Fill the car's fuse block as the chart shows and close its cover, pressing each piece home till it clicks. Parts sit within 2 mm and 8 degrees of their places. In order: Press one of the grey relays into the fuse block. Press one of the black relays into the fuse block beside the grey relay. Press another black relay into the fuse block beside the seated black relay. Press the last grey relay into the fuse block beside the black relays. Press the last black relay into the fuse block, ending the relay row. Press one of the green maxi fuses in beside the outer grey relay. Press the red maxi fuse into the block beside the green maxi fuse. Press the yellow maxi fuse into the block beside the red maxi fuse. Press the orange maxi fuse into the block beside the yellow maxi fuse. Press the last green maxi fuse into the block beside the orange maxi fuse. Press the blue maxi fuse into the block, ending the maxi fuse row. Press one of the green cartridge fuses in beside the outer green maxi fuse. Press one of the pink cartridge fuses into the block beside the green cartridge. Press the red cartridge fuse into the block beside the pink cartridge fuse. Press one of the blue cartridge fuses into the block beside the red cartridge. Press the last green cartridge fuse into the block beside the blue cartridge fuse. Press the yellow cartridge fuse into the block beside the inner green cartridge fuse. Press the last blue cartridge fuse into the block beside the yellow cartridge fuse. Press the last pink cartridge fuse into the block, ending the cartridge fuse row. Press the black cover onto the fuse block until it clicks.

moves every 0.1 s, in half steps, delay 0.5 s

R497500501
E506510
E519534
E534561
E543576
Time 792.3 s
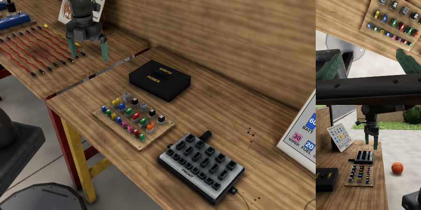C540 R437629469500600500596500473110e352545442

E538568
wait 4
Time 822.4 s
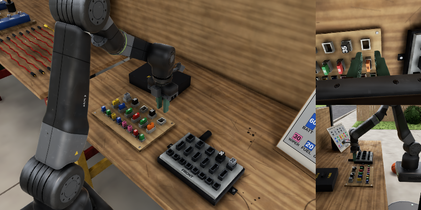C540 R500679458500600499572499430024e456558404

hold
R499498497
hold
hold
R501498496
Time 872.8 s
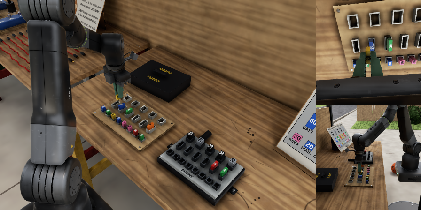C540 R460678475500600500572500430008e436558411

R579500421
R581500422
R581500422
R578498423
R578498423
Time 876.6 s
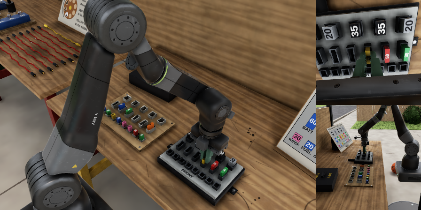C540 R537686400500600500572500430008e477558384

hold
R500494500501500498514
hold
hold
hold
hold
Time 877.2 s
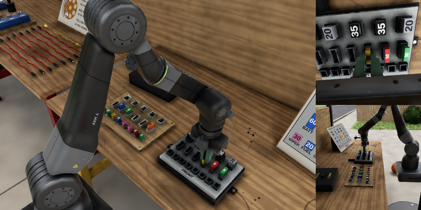C540 R537685400500600500572500430008e477558384

R496498499
R496490499
R498470499
R485462511
R460470533
R440482555
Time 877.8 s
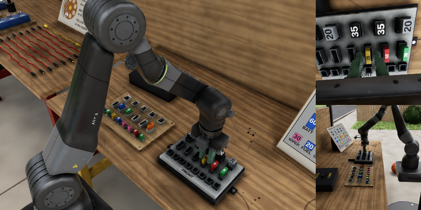C540 R537685400500600500572500430022e476558384

R430490566
R426496568
R426498568
R428500569
R427500571
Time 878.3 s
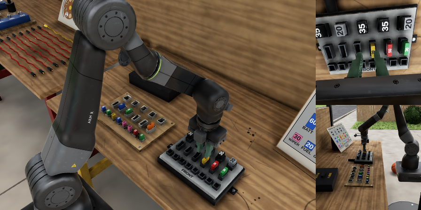C540 R534679403500600500572500430022e471555383

R425500570
R426500568
R429506567
R429516567
R441526557
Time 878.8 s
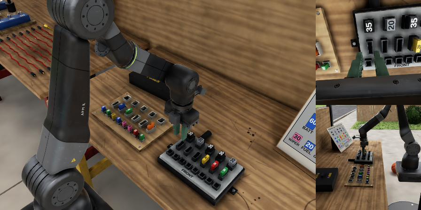C540 R515678421501600500572499430022e460553388

R460536536
R480532518
hold
hold
hold
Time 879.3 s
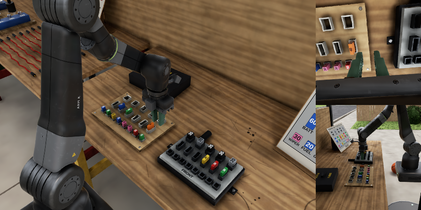C540 R496679440501600500572499430022e451553395

hold
hold
R502500497
hold
hold
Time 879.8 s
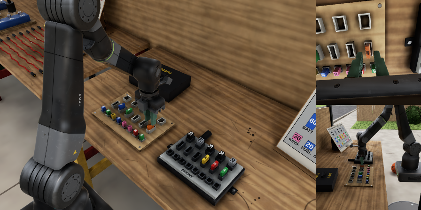C540 R490685445501600500572499430022e451555401

hold
R498514499
R498526499
R498528499
R498520499
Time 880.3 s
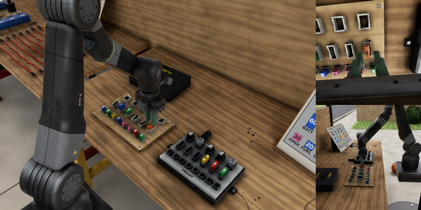C540 R491685445500600500572500430022e451555401

R498510499
hold
hold
R501500498500500500478
hold
hold
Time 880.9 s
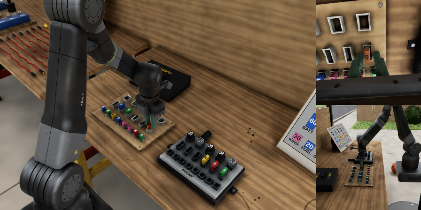C540 R490691445500600500572500430022e453558404

hold
hold
hold
R499484497
R499462497
R508444488
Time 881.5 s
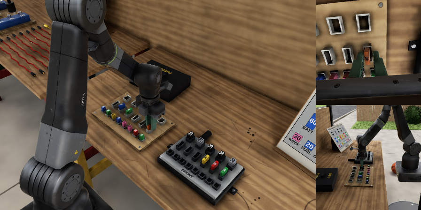C540 R491691445500600500572500430009e453558405

R527438472
R547448453
R563468437
R571486430
R573494426
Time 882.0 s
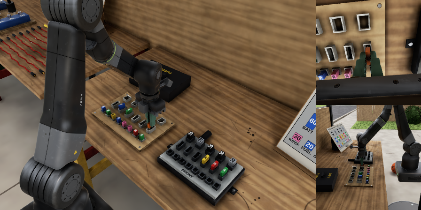C540 R491686445500600500572500430008e452556402

R575498428
R575500428
R573502426
R573502426
R564506435
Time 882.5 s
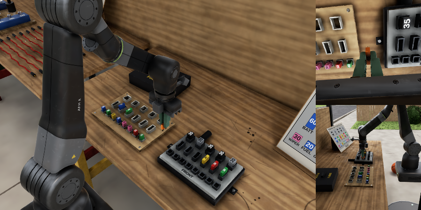C540 R505677431500600500572500430008e454552391

R550514449
R531514470
R512506486
hold
hold
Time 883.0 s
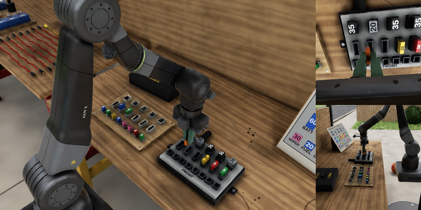C540 R525677412500600500572500430008e464553385

hold
hold
hold
R497500501
hold
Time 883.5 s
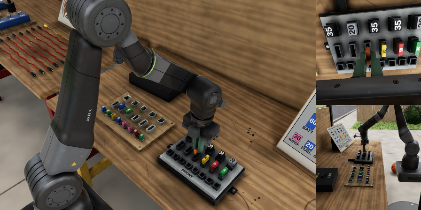C540 R531679406500600500572500430008e469555384

R497498501
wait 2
R500510500
R500520500
R498526499
R498526499
R498526499
R498524499
R498522499
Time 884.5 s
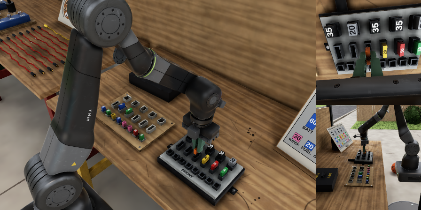C540 R531681406500600500572500430008e470555384

hold
R498506499
R498496499
R498494499
hold
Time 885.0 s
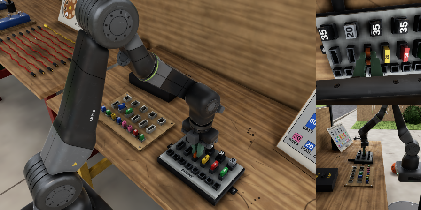C540 R531686406501600500572500430008e473557387

hold
R498494499500500500514
hold
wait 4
R497490501
R497470501
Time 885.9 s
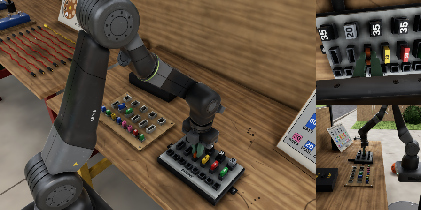C540 R531686406500600500572500430008e473557386

R483462515
R454468541
R431482564
R419492575
R416496578
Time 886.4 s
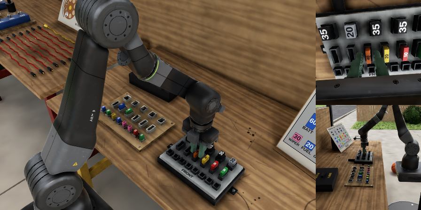C540 R531684406500600500572500430022e472557386

R415498580
R415500580
R415500580
R415500580
R415500580
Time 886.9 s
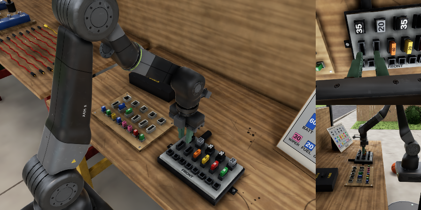C540 R518678418500600500572499430022e461553387

R416498578
R416500578
R418504579
R418512579
R429524567
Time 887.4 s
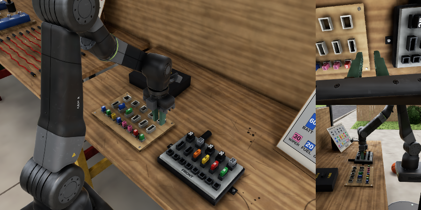C540 R496678440501600499572499430022e451553394

R450538548
R473536525
R490520508
hold
hold
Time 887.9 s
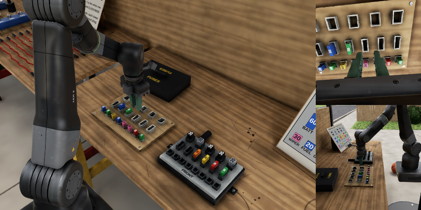C540 R474679461501600499572499430022e442555403

hold
hold
hold
R502498497
hold
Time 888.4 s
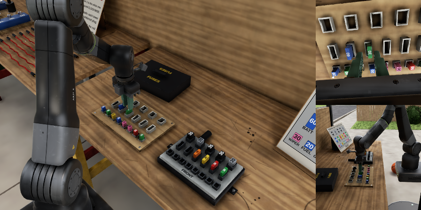C540 R467685468501600500572499430022e440559411

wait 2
R499514497
R499528497
R500530500
R500520500
R499510497
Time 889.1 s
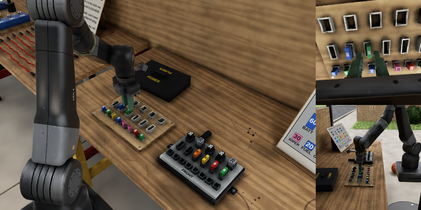C540 R467685468500600500572500430022e440559411

hold
hold
R501498498502500501478
hold
hold
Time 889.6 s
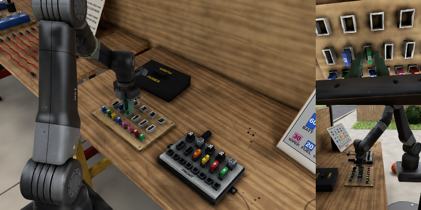C540 R467691468500600500572500430022e441561415

hold
hold
hold
R499494497
R499474497
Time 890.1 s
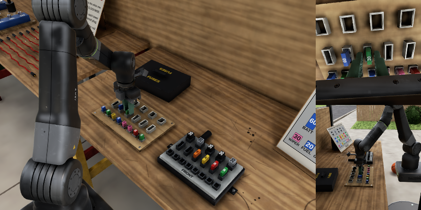C540 R467691468500600500572500430022e441561415

R502452494
R519438479
R540440460
R558458441
R568478430
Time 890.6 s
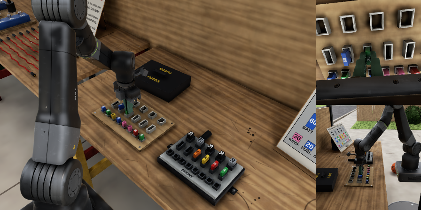C540 R467691468500600500572500430008e441561414

R575490428
R576496426
R576498426
R574500425
R576500426
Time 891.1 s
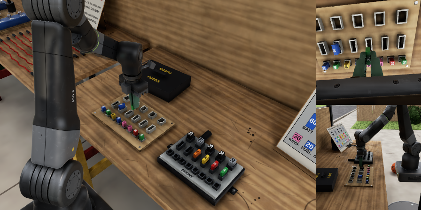C540 R477678459499600501572501430008e443555402

R576500426
R576500426
R576500426
R575500428
R571504430
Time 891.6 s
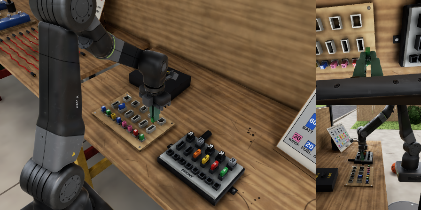C540 R497677439499600501572501430008e450552393

R558510441
R544514458
R523510477
hold
hold
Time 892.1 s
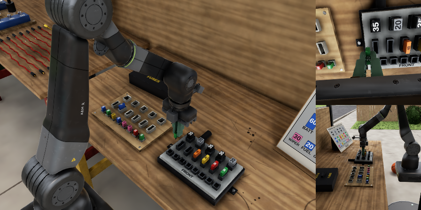C540 R517677420499600501572501430008e460553387

hold
hold
hold
R497498501
hold
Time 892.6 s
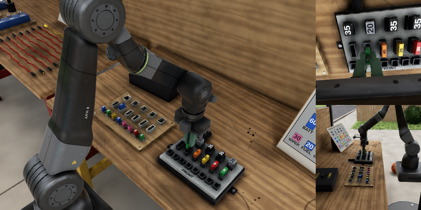C540 R524680412500600500572501430008e466554386

R497500501
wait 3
R498508499
R498518499
R498524499
R498526499
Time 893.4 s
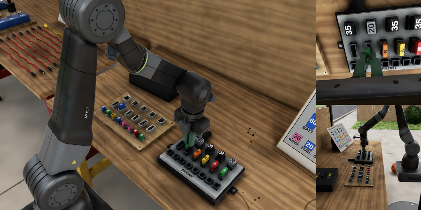C540 R524680413500600500572501430008e466554386

R497526501
R497524501
R497522501500500500500
hold
R497504501
R497496501
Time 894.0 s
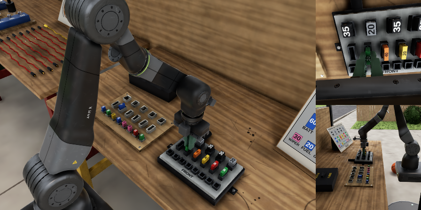C540 R524684413500600500572500430008e468556388

R497494501
hold
hold
R497494501500500500514
hold
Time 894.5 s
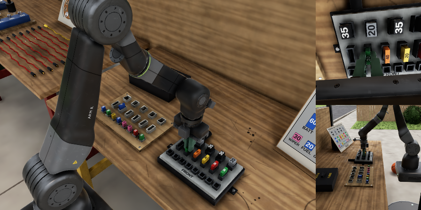C540 R524686413500600500572500430008e469556389

hold
hold
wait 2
R498488499
R498470499
R485462511
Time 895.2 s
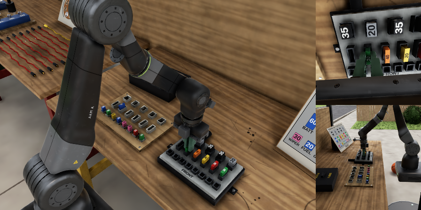C540 R524686413500600499572500430014e469556389

R460468536
R438482557
R428492569
R424496571
R424498571
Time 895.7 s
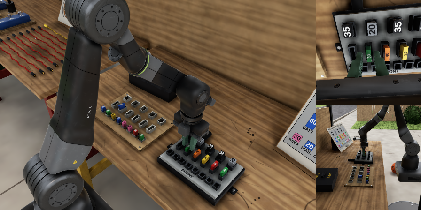C540 R524682413500600500572500430022e467555387

R424498571
R424500571
R424500571
R423500573
R423500573
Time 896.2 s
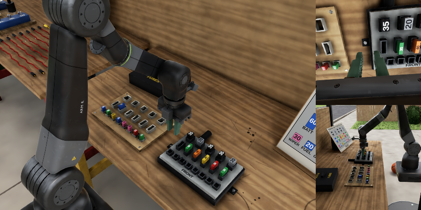C540 R509678427500600499572499430022e457553390

R424500571
R425498570
R425500570
R425506572
R427514571
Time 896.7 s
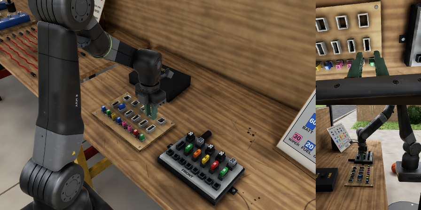C540 R489678447501600499572499430022e448553396

R438524557
R459536538
R479532520
R491516506
R498502499
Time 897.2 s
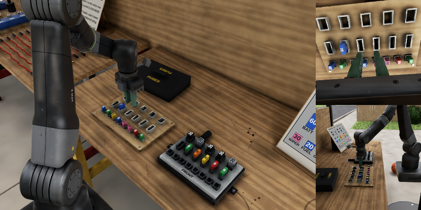C540 R469678466501600499572499430022e440556405

hold
hold
hold
hold
R502498494
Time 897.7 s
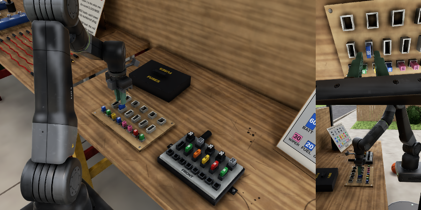C540 R459685476500600499572499430022e436561415

hold
R502498497
hold
hold
R499514497
R499526497
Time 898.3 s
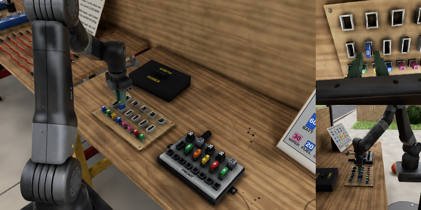C540 R459685475500600500572500430022e437561414

R501528498
R501520498
R499510497
hold
R499498497
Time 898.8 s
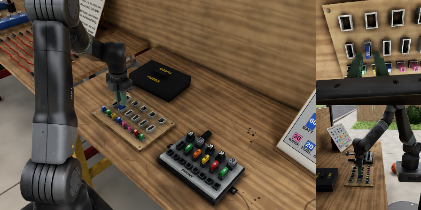C540 R459687475500600500572500430022e437561415

R501498498502500501478
hold
hold
R499498497
hold
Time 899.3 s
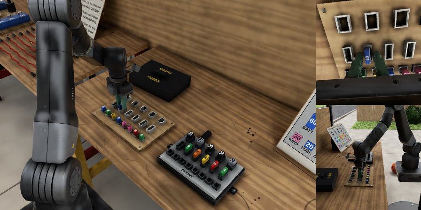C540 R459691475500600500572500430022e437563418

hold
R499494497
R499474497
R503452495
R520438478
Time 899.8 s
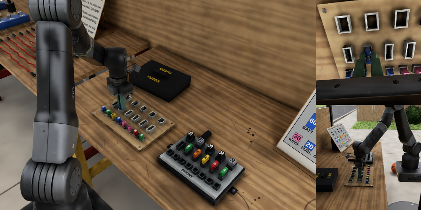C540 R459691475500600500572500430008e437563418

R541440458
R559458439
R571478430
R577490424
R577496424
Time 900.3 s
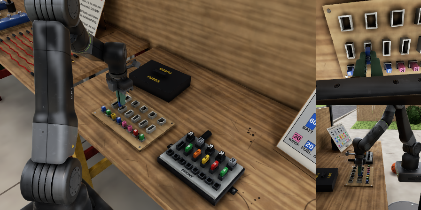C540 R460685475500600500572500430008e437561415

R577498424
R577500424499500497500
R577500424
R577500424
R577498424
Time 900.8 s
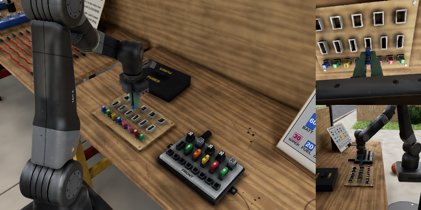C540 R477677458499600501572501430008e443554401

R577500424
R577502424
R575504428
R561508440
R545514456
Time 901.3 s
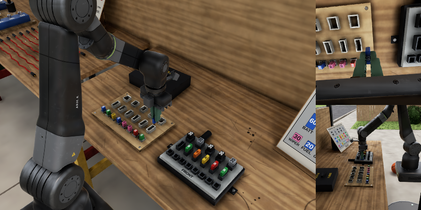C540 R498677438500600501572501430008e451552393

R523510477
hold
R498498499
hold
hold
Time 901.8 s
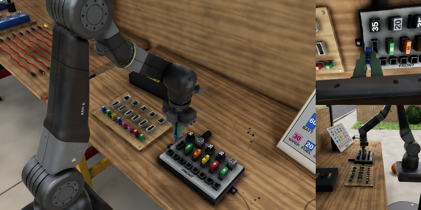C540 R516678420500600501572501430008e460553388

hold
R497500501
R496500502
hold
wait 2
R500508500
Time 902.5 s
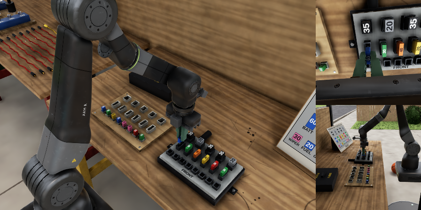C540 R518679419500600500572500430008e462553388

R501518498
R499526497
R498528499
R500528500
R500524500
R500524500
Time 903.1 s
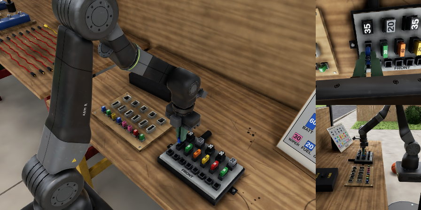C540 R518681419500600500572500430008e462554388

hold
R500508500
R500498500
R500496500
hold
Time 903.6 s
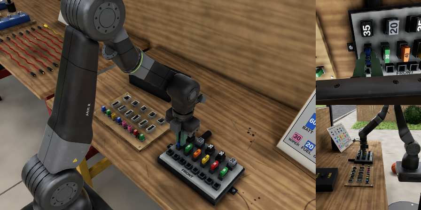C540 R518685419500600500572500430008e466556391

hold
R500496500500500500512
hold
hold
hold
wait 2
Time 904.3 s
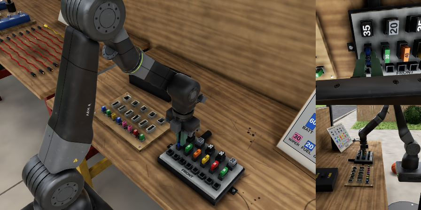C540 R518685419500600500572500430008e465556391

R497488498
R498470499
R482462505
R454470517
R428482526
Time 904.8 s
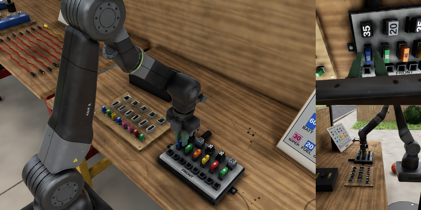C540 R518685419500600500572500430020e465556391

R418492531
R414498533
R413502534
R414512533
R418526531
